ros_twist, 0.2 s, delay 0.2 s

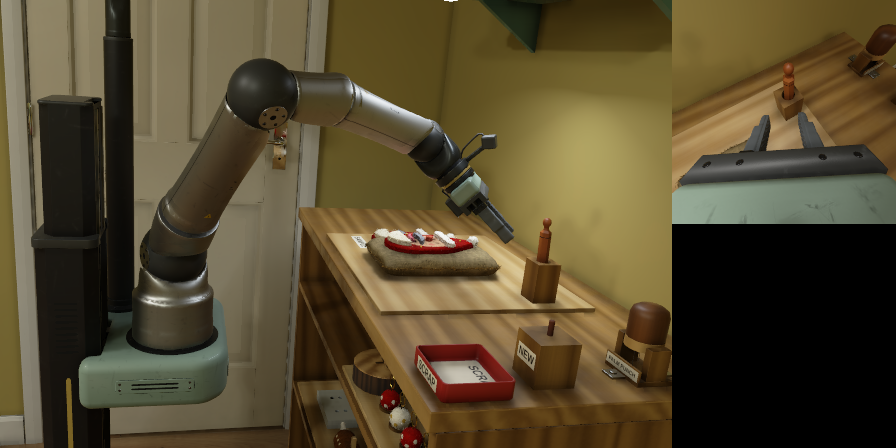R 625 -103 122, 66 -33 -67, -45 -89 0, 40. Camera 75 -1113 404, 22 94 -25, 98 -21 7

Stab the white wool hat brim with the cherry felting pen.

twist: {linear: {x: 0.013, y: -0.016, z: -0.002}, angular: {x: -0.01, y: 0.00, z: -0.04}}
gripper: {position: 0.040}
